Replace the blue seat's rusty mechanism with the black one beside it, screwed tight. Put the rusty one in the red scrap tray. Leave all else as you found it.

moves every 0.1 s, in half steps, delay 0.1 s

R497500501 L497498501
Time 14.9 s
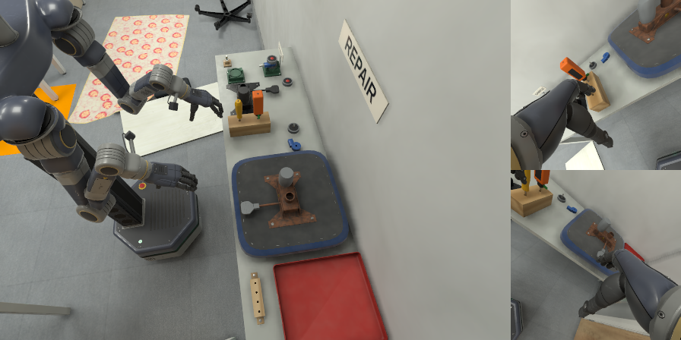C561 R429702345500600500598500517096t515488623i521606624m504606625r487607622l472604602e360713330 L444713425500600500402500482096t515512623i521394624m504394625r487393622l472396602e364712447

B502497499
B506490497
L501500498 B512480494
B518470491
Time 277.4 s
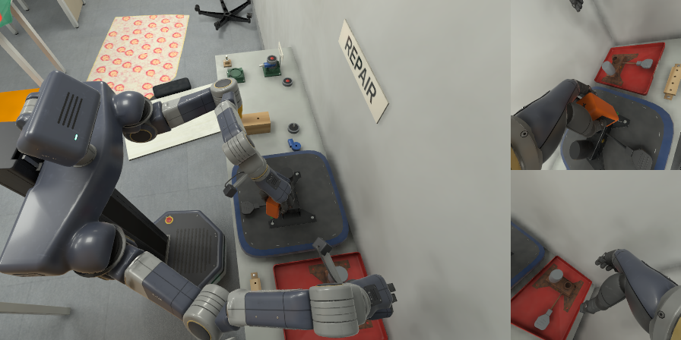C561 R553671260500600501597500525088t515495624i520598626m504598625r487599622l472599605e470670249 L509697324502600498412503548036t515478624i522428626m504428626r488435621l473433609e469670412

hold
hold
hold
L497498503
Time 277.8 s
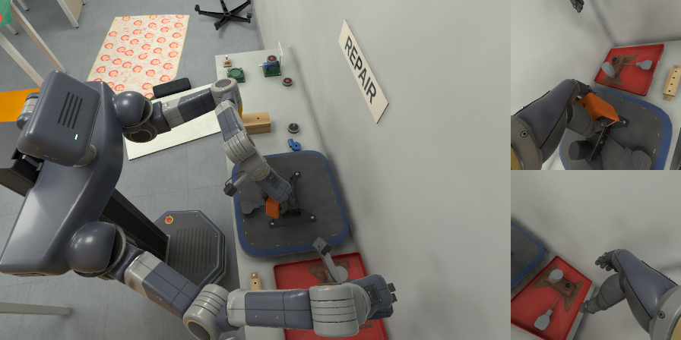C561 R553671260500600501597500525088t515495624i520598626m504598625r487599622l472599605e470670249 L509697324501600498412502548036t515478624i522428626m504428626r488435621l473433609e469670412

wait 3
L497500501
L496504501
L496506501
L497508501t506461484i498524492r500499501
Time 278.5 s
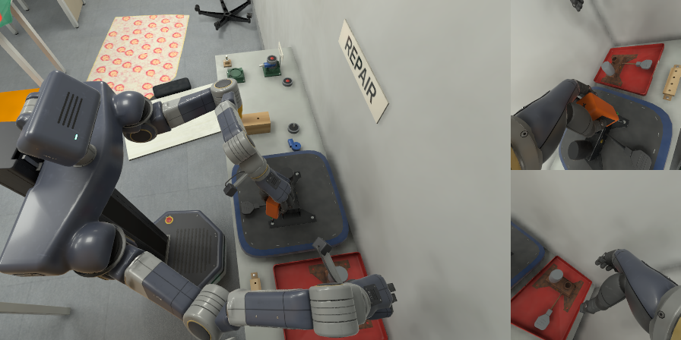C561 R553671260500600501597500525088t515495624i520598626m504598625r487599622l472599605e470670249 L509698324501600498412502548036t515478624i522428626m504428626r488435621l473433609e469671412

L497508501
L497508503
L497512503
L496516501
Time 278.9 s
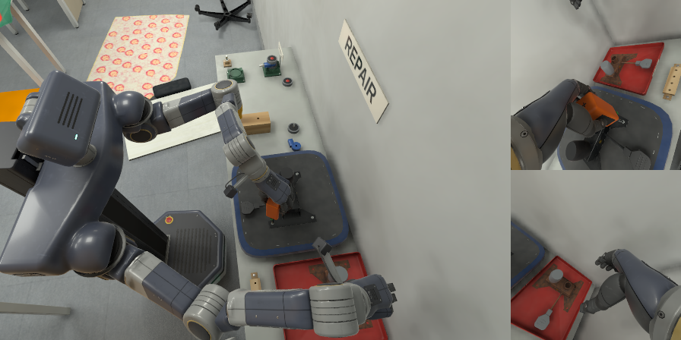C561 R553671260500600501597500525088t515495624i520598626m504598625r487599622l472599605e470670249 L509700324502600497412503548035t517477624i521427626m504427626r488435622l473433609e469672412

L497516501
Lt502462485i500526492m500513496
hold
Lt500463485
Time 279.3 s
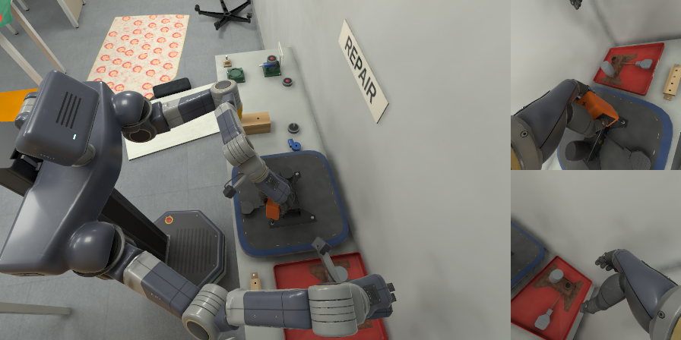C561 R553671260500600501597500525088t515495624i520598626m504598625r487599622l472599605e470670249 L509700324502600497412503548035t519477624i521426626m504428625r488434622l473433609e469672412

L497516503
hold
hold
hold
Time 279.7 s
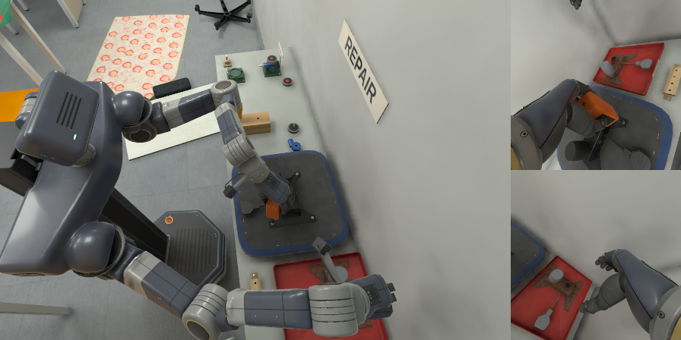C561 R553671260500600501597500525088t515495624i520598626m504598625r487599622l472599605e470670249 L509700324502600497412503548035t518477624i521426626m503428625r488434622l473433609e469673412

Lt500463485m501513496
L497516501
hold
L497516503
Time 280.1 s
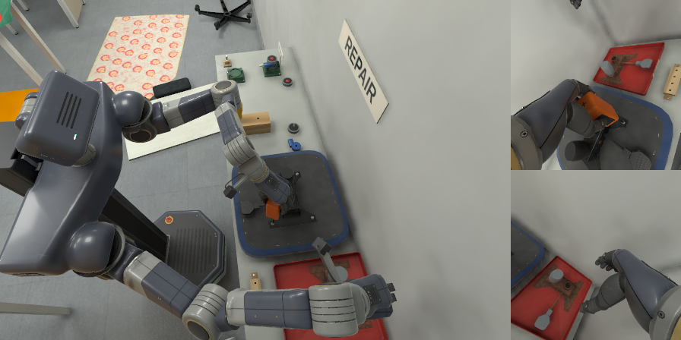C561 R553671260500600501597500525088t515495624i520598626m504598625r487599622l472599605e470670249 L509701324502600497412503548035t516477624i521427626m504427625r488433622l473433609e469673412

hold
hold
L497516503
hold
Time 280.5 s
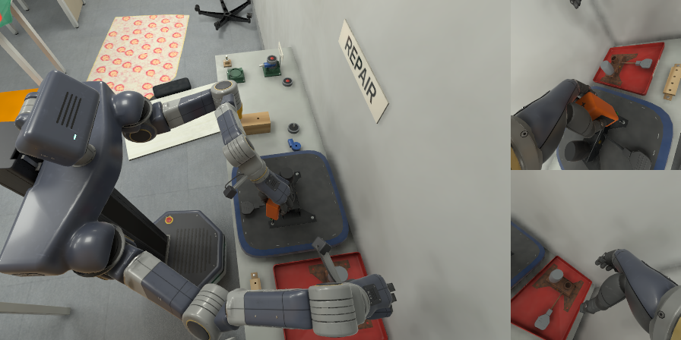C561 R553671260500600501597500525088t515495624i520598626m504598625r487599622l472599605e470670249 L509701324502600497412503548035t515478624i521427626m504427625r488433622l473433609e469673412

hold
L497516501t502462486i499524493r500502499
hold
L497516503
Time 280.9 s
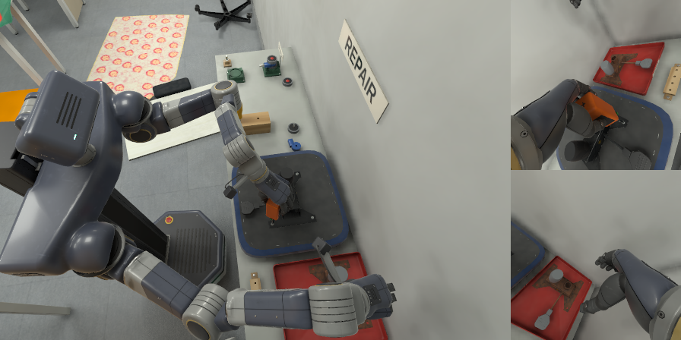C561 R553671260500600501597500525088t515495624i520598626m504598625r487599622l472599605e470670249 L509701324502600497412503548035t515477624i521427626m504427625r487433622l473433609e469673412

hold
hold
hold
hold
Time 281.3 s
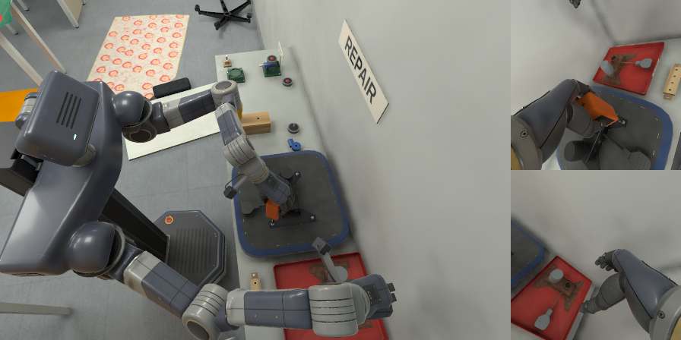C561 R553671260500600501597500525088t515495624i520598626m504598625r487599622l472599605e470670249 L509701324502600497412503548036t515478624i521427625m504427625r487434622l473433609e469673412

hold
hold
hold
hold
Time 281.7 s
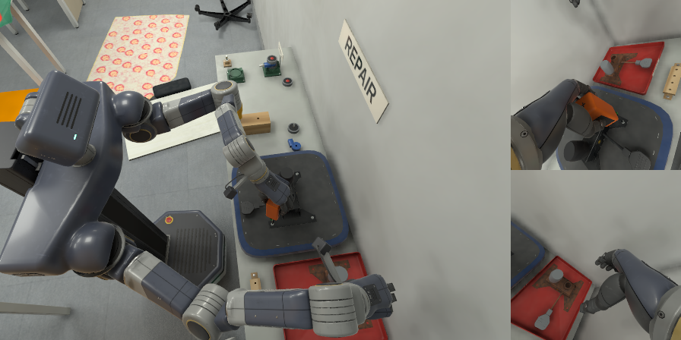C561 R553671260500600501597500525088t515495624i520598626m504598625r487599622l472599605e470670249 L509702324502600497412503548036t515478624i521427625m504427625r487434622l473433609e469673413

hold
hold
hold
Lt498462485i501526492
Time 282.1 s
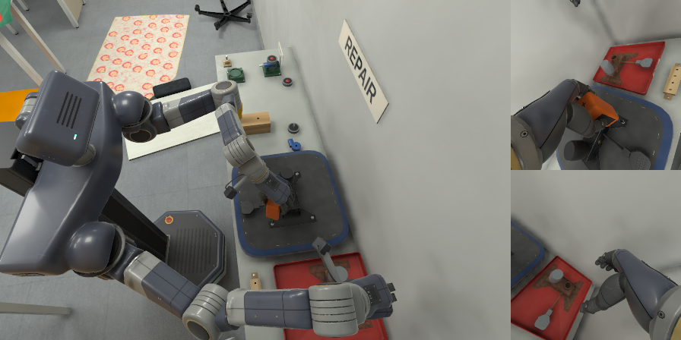C561 R553671260500600501597500525088t515495624i520598626m504598625r487599622l472599605e470670249 L509702324502600497412503547035t519477624i520426626m504429625r487435621l473433609e469673413

Lr500505499
Lt491463485m501510497
Lt488462485m501508497r500503499
Lt485462485r500496501
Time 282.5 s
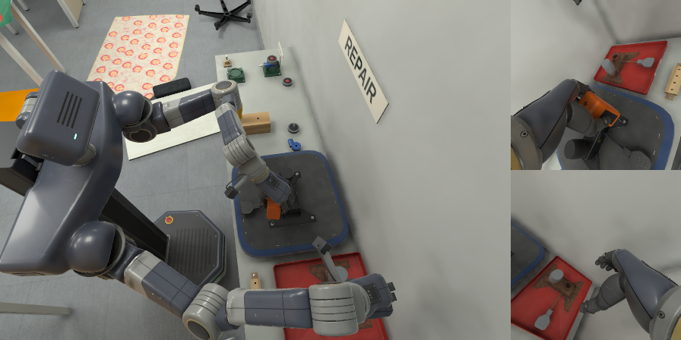C561 R553671261500600501597500525088t515495624i520598626m504598625r487599622l472599605e470670249 L510702325502600497411503546033t527477624i520426625m504432624r487439621l473433609e469673413

hold
Lt483462485r500497501
Lr500502499
hold
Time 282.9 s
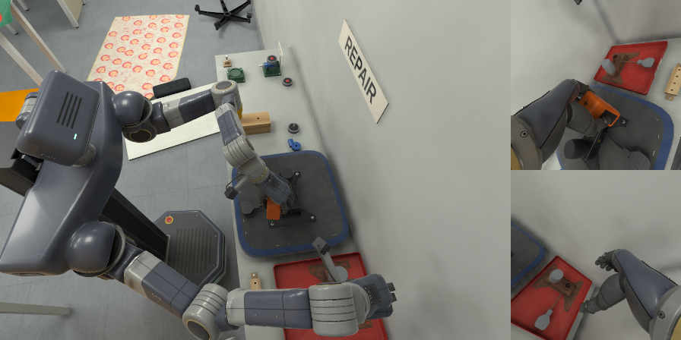C561 R553671260500600501597500525088t515495624i520598626m504598625r487599622l472599605e470670249 L509702324502600497411503545034t526477624i520426626m504431624r487437621l473433609e469673412

hold
L496504499500492500500
L496498499500476500500e505484485
L496498499502470501500
L497498501502468501500t486462484m502510497
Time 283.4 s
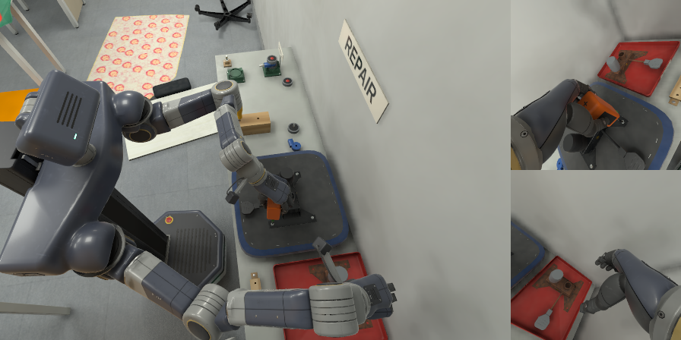C561 R553671260500600501597500525088t515495624i520598626m504598625r487599622l472599605e470670249 L509701324502600498404503529035t520478624i522426626m504429625r487437621l473433609e470670409

L497496501500466500500
L497496503501466498500t490463485i499525493r501502500e505482470
L497494503501466498500
L497492503500466500500i498524493m500515495r500501500
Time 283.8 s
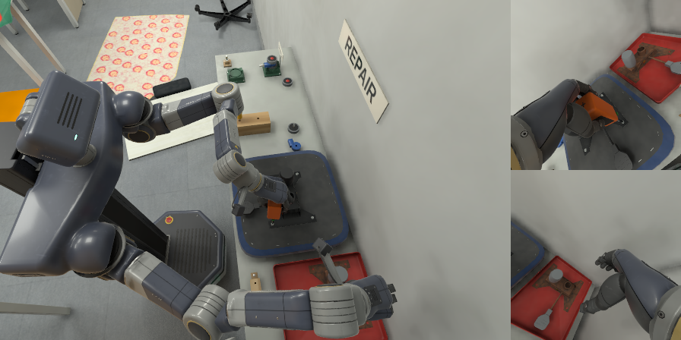C561 R553671260500600501597500525088t515495624i520598626m504598625r487599622l472599605e470670249 L509701324503600499400503501035t509477624i523427626m506426626r488436621l473433609e472666402

L497490503500468500500
L497490501500470500500t502464486i498521493m499516495
L496490501500474500500t506464487i498520494
L493490502500476500500t510464487i498518494r501504499e501488477
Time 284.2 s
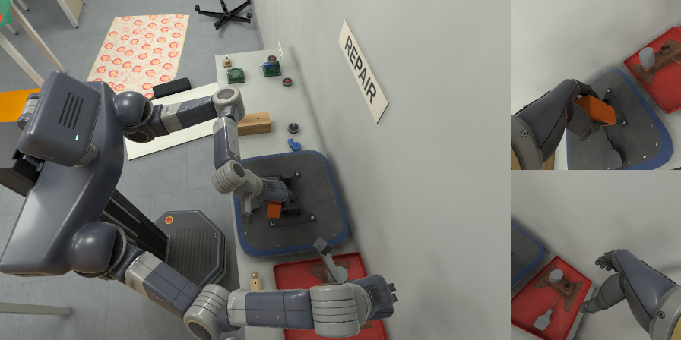C561 R553671260500600501597500525088t515495624i520598626m504598625r487599622l472599605e470670249 L509700324503600499403503477034t500477622i523431625m507425626r487435622l473433609e473665395

L495496503500478500500t514464488i498517495r501505498e500486481
L499498502500482500500t515463487m498516495e499484485
L499498502500490500500t515463487
L497496501t514462486i498519494
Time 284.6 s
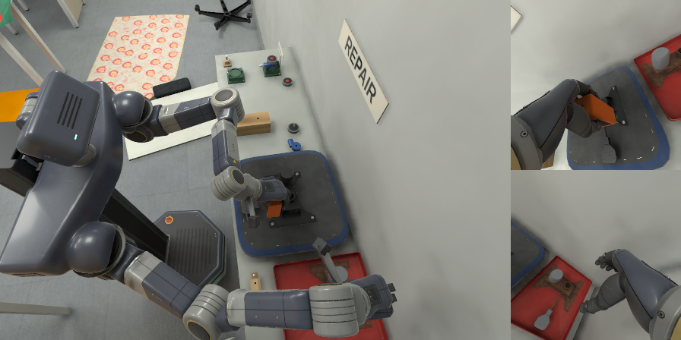C561 R553671260500600501597500525088t515495624i520598626m504598625r487599622l472599605e470670249 L509700324504600499407503464035t507478624i523429626m505426626r487437620l473433609e472662392

hold
Lt510461485i498521493r500500501
hold
Lt509461485i497522493r500498501
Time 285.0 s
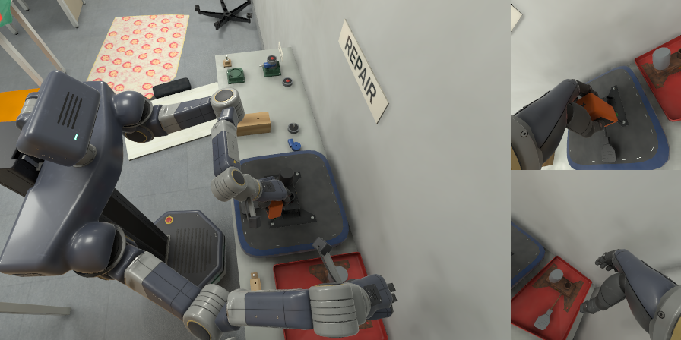C561 R553671260500600501597500525088t515495624i520598626m504598625r487599622l472599605e470670249 L509700324504600499407503464036t512478624i523428626m505426626r488438621l473433609e472662392

L497496501r500496501
L497482503
L497466503
L499460502t507462485i499524493m500514496r500500499
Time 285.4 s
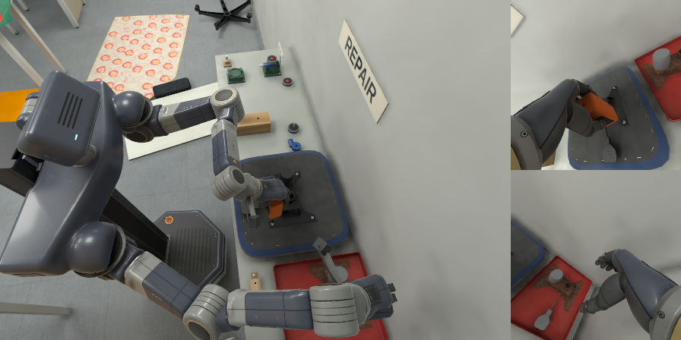C561 R553671260500600501597500525088t515495624i520598626m504598625r487599622l472599605e470670249 L509697324503600499407503464036t514478624i522427626m504427626r487436621l473433609e472661391

L499458502500502500500
L503454503500508500500r500502499
L510450503500514500500r500503499e493476508
L525452508500522500500e493478517
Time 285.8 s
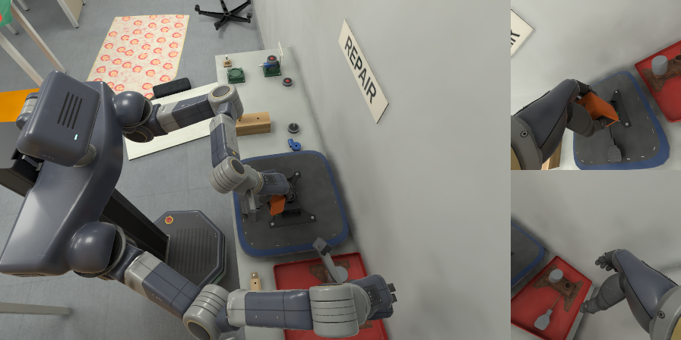C561 R553671260500600501597500525088t515495624i520598626m504598625r487599622l472599605e470670249 L511687324503600499405503469036t516478624i522427626m504427626r487438620l473433609e471656392

L539458510500530500500r500501500e495488523
L547474511500534500500e498504525
L553486511499534497500r500498501e501512523
L556492509499532497500e500514519
